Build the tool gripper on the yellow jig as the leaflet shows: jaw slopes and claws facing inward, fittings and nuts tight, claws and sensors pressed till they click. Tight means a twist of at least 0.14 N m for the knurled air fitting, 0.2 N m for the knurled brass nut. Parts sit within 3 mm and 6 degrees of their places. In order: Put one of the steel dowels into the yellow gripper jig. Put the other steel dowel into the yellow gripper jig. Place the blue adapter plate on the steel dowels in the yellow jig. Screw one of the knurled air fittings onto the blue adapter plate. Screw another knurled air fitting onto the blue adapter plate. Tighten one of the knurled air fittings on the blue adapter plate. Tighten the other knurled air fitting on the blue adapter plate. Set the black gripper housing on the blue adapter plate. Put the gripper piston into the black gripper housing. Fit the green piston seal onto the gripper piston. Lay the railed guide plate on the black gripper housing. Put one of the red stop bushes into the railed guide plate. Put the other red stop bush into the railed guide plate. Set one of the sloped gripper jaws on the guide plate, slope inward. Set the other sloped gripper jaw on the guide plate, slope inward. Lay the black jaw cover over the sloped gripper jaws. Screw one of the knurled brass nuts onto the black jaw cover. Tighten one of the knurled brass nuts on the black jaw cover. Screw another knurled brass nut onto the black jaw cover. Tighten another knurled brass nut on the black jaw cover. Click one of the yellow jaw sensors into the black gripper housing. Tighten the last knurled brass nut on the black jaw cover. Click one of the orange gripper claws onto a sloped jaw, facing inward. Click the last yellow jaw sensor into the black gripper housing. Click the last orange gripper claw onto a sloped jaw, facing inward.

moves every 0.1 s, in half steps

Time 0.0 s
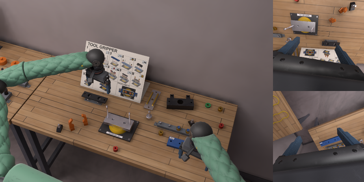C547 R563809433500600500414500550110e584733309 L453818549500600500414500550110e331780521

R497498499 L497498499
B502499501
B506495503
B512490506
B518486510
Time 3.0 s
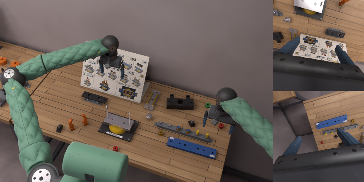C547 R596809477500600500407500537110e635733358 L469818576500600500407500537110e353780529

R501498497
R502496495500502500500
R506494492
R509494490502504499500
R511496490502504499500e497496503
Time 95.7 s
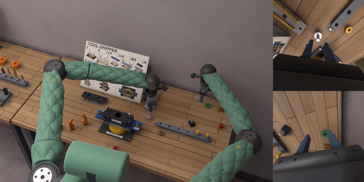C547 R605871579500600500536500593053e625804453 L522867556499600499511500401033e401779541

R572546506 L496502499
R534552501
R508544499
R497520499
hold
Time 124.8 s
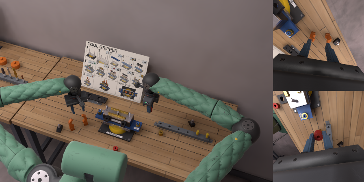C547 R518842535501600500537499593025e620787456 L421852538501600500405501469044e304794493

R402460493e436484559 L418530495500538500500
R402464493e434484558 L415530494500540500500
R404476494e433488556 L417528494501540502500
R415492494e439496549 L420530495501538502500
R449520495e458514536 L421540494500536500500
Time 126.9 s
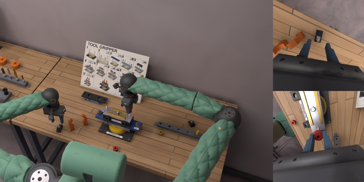C547 R493844533501600500537500593025e603784471 L391873536500600499402501518044e287810465

R501516496
R501512497
R501520497
R501530496
R501540497
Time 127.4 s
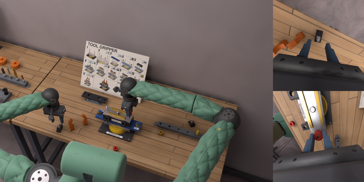C547 R493851533501600500537500593025e604788472 L391873536500600499402501518044e287810465

R501540497
R501532497
R501514497
hold
L501496497
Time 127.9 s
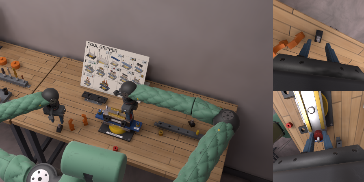C547 R493857533501600500537500593025e604792472 L391873536500600499402501518044e287810465

hold
hold
R501498497498498501510
hold
R501498497501500502500
hold
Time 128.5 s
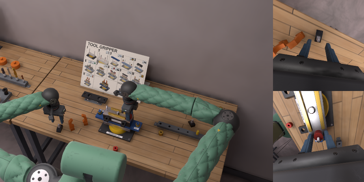C547 R493857533500600500536500593035e604792472 L391873536500600499402501518044e287810466

R501484497
R501458497
R495434487
R485424469
R471450449e485472505
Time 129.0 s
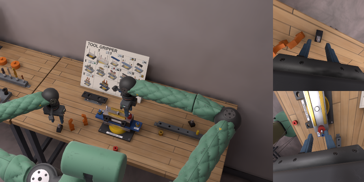C547 R491844530500600500536500593035e604786471 L391873536500600499402501518044e287810465

R461502431e486492509
R459548426e485522516
R459568427
R462572431
R462572431
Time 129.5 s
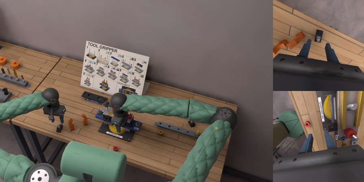C547 R480859511500600500536500593035e601789474 L391873537500600499402501518044e287810466

R463576432500500500510
R465580438
R475576454
R489568474e488540513
R500544494
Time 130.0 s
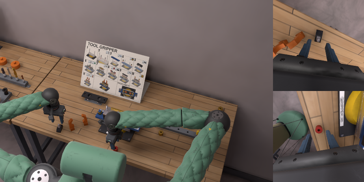C547 R474878500500600500536500593045e596800478 L391873536500600499402501518044e287810466

R503520497
hold
R499496498
hold
hold
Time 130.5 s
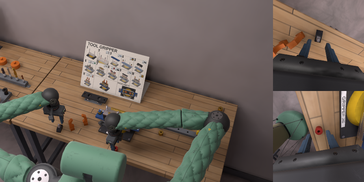C547 R474880500500600500536500593045e596802479 L391873536500600499402501518044e287810466

hold
hold
R499498498
hold
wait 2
R502520499
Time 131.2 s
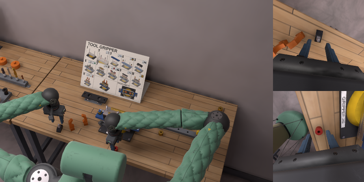C547 R474880500500600500536500593045e596802479 L391873536500600499402501518044e287810466

R504542499
R504544499
R502528499
R499514498
hold
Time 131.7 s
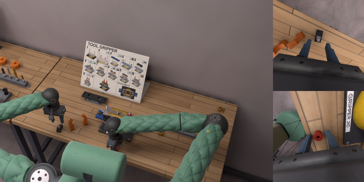C547 R474889501500600500536500593045e595807479 L391873536500600499402501518044e287810466

hold
R501496497500500500460
R501496497500500500460
R501498497502500499460
R501498497502500499469
